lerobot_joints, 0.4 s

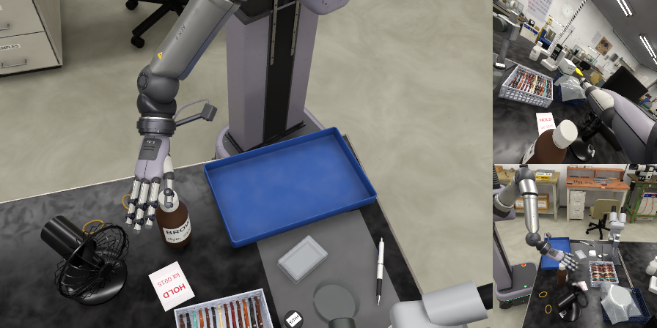R joints 141 22 -64 113 -54 47 70, 353 -558 160, 37 -2 -93, 60 -76 25, 26, tips 47 87 62, 22 121 81, 3 129 86, -15 122 82. Torso joints 691. Camera 781 -685 880, -48 32 -82, 55 84 1
{"j1.pos": 141.0, "j2.pos": 21.9, "j3.pos": -64.1, "j4.pos": 113.0, "j5.pos": -53.7, "j6.pos": 47.0, "j7.pos": 70.1, "grip.pos": 32, "thumb_x.pos": 46.8, "thumb_y.pos": 86.8, "thumb_z.pos": 62.4, "index_x.pos": 22.2, "index_y.pos": 121.0, "index_z.pos": 81.2, "middle_x.pos": 3.3, "middle_y.pos": 129.1, "middle_z.pos": 85.9, "ring_x.pos": -15.2, "ring_y.pos": 122.0, "ring_z.pos": 82.0, "t1.pos": 691.4}

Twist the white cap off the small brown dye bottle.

{"j1.pos": 149.5, "j2.pos": 24.6, "j3.pos": -69.4, "j4.pos": 106.9, "j5.pos": -83.0, "j6.pos": 46.1, "j7.pos": 105.1, "grip.pos": 32, "thumb_x.pos": 47.3, "thumb_y.pos": 86.9, "thumb_z.pos": 62.1, "index_x.pos": 22.1, "index_y.pos": 120.8, "index_z.pos": 81.6, "middle_x.pos": 3.7, "middle_y.pos": 128.2, "middle_z.pos": 86.6, "ring_x.pos": -15.3, "ring_y.pos": 122.0, "ring_z.pos": 82.0, "t1.pos": 690.9}
